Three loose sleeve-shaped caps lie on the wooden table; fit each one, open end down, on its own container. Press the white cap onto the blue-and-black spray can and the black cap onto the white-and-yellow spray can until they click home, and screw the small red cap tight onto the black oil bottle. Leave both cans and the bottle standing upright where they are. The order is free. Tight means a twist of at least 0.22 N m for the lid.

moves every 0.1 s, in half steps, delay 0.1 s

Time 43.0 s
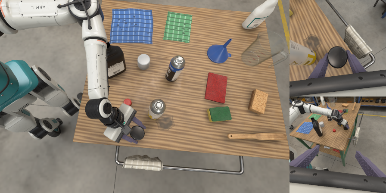C574 R377589238569566531519524405128e294600182 L497666258546585475452500412060e456591347

L511408507502492500500
L511406507500492500500
L513406508500490500500
L515408508500490500500e497466494
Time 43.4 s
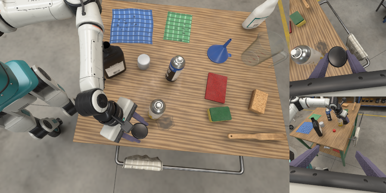C574 R377589238569566531519524405128e294600182 L499646259547586478457500410059e455585348

L513416508500492500500e497468492
L511434507e497474496
L509454505500498500500e499486492
L506476503e498490498
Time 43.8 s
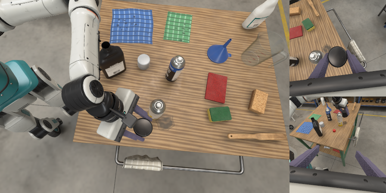C574 R377589238569566531519524405128e294600182 L502628261548586480462500408059e455579347

Le500498498
hold
hold
L500500500
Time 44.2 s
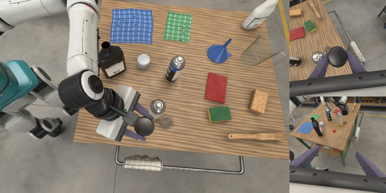C574 R377589238569566531519524405128e294600182 L503625261548586481462500407059e455578347

hold
L507500509
L519500527
L533498546
